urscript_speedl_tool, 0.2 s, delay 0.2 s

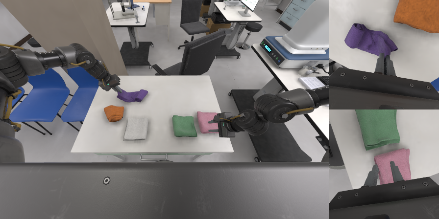R 250 550 239, -31 90 31, 0 -33 94, 34. L -301 553 493, 24 96 12, -96 26 -15, 3. Base. Camera 1433, 0 85 53, 100 0 0

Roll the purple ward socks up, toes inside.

speedl(in_tool([0.000, 0.000, 0.000, 0.00, 0.00, 0.00]), a=5) # right
rq_move(177) # right
speedl(in_tool([-0.001, -0.119, -0.092, 0.14, -0.05, -0.01]), a=5) # left
rq_move(252) # left
set_base([0.000, 0.000, 0.00])
